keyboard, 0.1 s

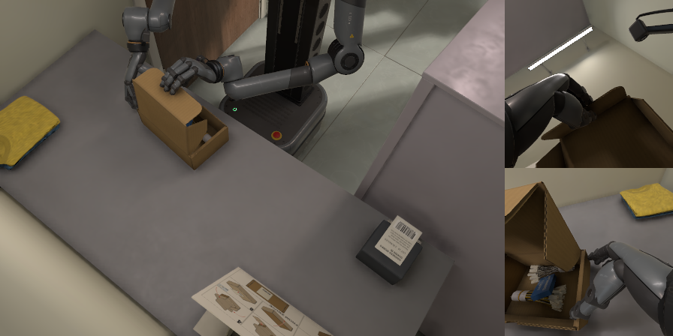R -292 1075 783, 56 72 -42, -79 30 -53, 96, tips 17 -13 121, 29 104 124, 6 107 125, -18 107 121. L -215 928 707, -72 13 -68, 10 99 9, 3, tips 16 -36 123, 24 -55 124, 6 -56 125, -13 -55 120. Base. Camera 1146, 1 89 45, 100 -1 0

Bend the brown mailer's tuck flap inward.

R> x9 L> r4 w1 i1 l1 z14 thumb 0 6 0 index 1 -9 0 middle 0 -7 0 ring -1 -5 0
